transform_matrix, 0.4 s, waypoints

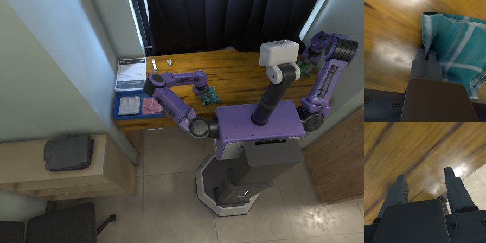R 493 -455 162, -1 0 -100, -57 -82 0, 56. L 448 178 15, 2 -6 -100, 31 -95 6, 4. Base. Camera -342 318 1179, 47 0 -88, -8 -100 -4
right matrix: 0.819 -0.574 -0.006 0.493 -0.574 -0.819 0.002 -0.455 -0.006 0.002 -1.000 0.162; gripper: 0.056
left matrix: 0.951 0.310 0.021 0.448 0.311 -0.949 -0.060 0.178 0.001 0.063 -0.998 0.015; gripper: 0.004
base: 0.000 0.000 0.000

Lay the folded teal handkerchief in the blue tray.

right matrix: 0.819 -0.574 -0.007 0.494 -0.574 -0.819 0.002 -0.455 -0.007 0.002 -1.000 0.161
left matrix: 0.958 0.285 0.022 0.445 0.286 -0.955 -0.082 0.188 -0.003 0.085 -0.996 0.015; gripper: 0.000
